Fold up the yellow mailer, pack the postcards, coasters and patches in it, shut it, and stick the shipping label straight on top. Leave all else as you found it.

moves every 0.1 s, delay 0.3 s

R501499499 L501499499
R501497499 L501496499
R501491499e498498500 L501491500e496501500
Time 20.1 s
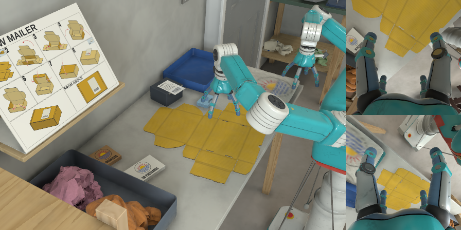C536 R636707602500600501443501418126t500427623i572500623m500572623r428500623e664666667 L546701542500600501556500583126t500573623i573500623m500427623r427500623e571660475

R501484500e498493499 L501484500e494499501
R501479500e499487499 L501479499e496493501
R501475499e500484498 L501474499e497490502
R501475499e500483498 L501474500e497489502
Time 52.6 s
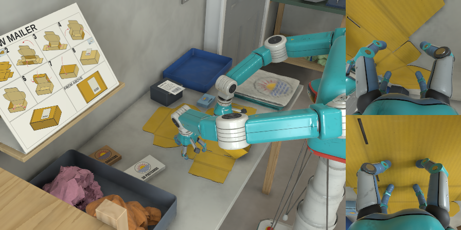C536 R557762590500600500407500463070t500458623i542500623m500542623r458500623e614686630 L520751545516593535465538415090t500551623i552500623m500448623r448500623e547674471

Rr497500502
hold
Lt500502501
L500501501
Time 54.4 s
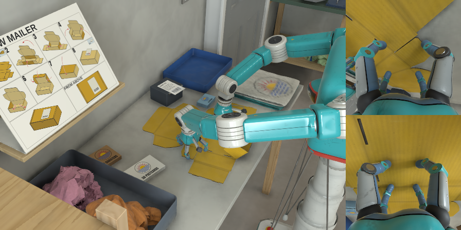C536 R557762590499600500407499463070t500458623i541500623m500542623r458500623e614686630 L522757551514593534464537414093t500554623i552500623m500448623r448500623e548677477

L503502505
hold
Lt500496501
hold
hold
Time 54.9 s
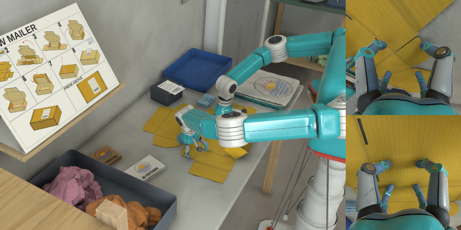C536 R557762590499600500407499463070t500458623i541500623m500542623r458500623e614686630 L523757552514593534464537414090t500552623i552500623m500448623r448500623e548677478

L502503505
Ri511500501r498500501 L503503506
hold
Lt500494501
Lt500493501
hold
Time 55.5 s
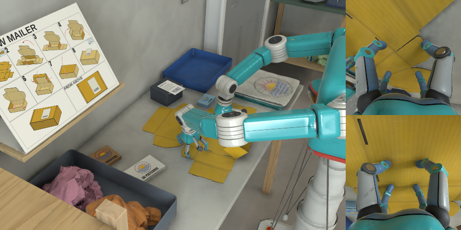C536 R557762590499600500407499463070t500458623i541500623m500542623r458500623e614686630 L523757552514593533465536414092t500554623i552500623m500448623r448500623e548677478

L502503504t500492500
Ri512500502 L500501506502501499500t500491500
L499497507502501500500
L499491508
L501484509t500489500e498490501
L504479512t500488500e498486502
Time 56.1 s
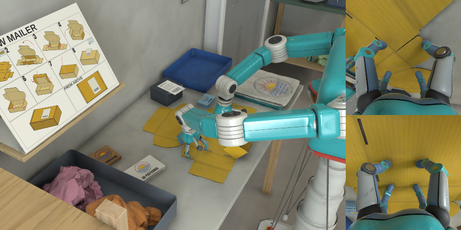C536 R557762590500600500407500463070t500458623i541500623m500542623r458500623e614686630 L523756553514593533464536414093t500554623i552500623m500448623r448500623e548677479

L505477514t500486500e498487504
L504478512t500484500
L502483506t500483500
Rr499500502 L496494494t500484500
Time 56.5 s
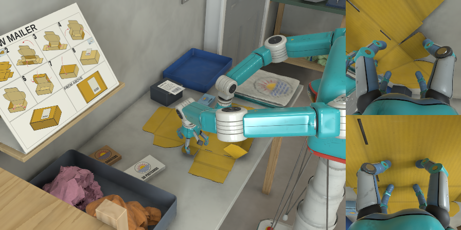C536 R557762590500600500407500463070t500458623i541500623m500542623r458500623e614686630 L523750555514593533464536414096t500558623i552500623m500448623r448500623e547673479

L491507482t500493500
L491520480t500506501
L494527488t500510501
L499524501t500509500
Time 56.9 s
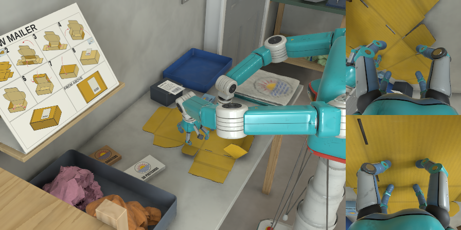C536 R557762590500600500407500463070t500458623i542500623m500542623r458500623e614686630 L522745554514593534464537414080t500541623i552500623m500448623r448500623e546669478

Ri513500501 L503515510
L507501516e501499514
L509489520e500491514
L509480524e500488514
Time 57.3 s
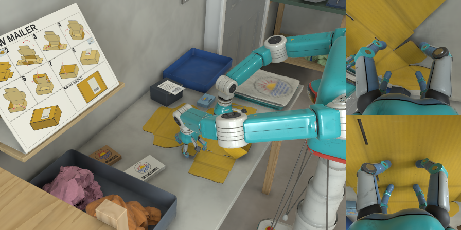C536 R557762590499600500407499463070t500458623i542500623m500542623r458500623e614686630 L521755551514593535464537415089t500551624i552500623m500448623r448500623e547676476

L511478525e500488516
L512481527e501490520
L513487530t500498500
L513497531
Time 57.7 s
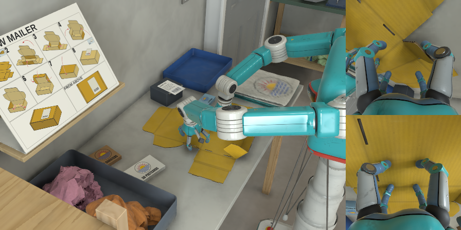C536 R557762590500600500407500463070t500458623i542500623m500542623r458500623e614686630 L525750560514593535464537415091t500553623i552500623m500448623r448500623e547674482

L513506531
L511516526t500498500
L508522519t500498500
L504521512
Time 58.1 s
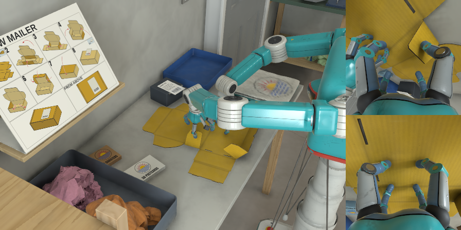C536 R557762590499600500407500463070t500458623i542500623m500542623r458500623e614686630 L531746573514593534464537415091t500553623i552500623m500448623r448500623e549672491

L502516506t500498500
L500509503
L500506501
Rr499500501 L498496497t500499501e496494495
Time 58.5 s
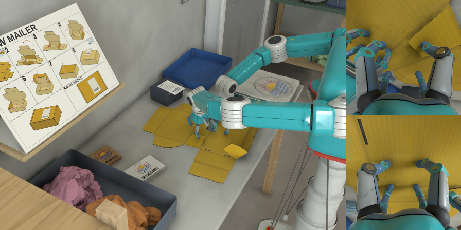C536 R557762590499600500407500463070t500458623i542500623m500542623r458500623e614686630 L533754581514593534464537414090t500551623i552500623m500448623r448500623e553678501

L495484491
L491474483
R504515499 L489474477
L487482472t500501500
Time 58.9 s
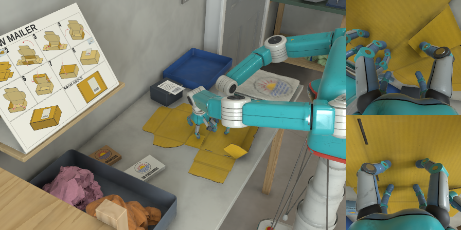C536 R557762590500600500407500463070t500458623i542500623m500542623r458500623e613686630 L533753580514593534464536414088t500550623i552500623m500448623r448500623e553678501

Ri514500502 L486490471
L490496481t500501500
Lt500501500
hold
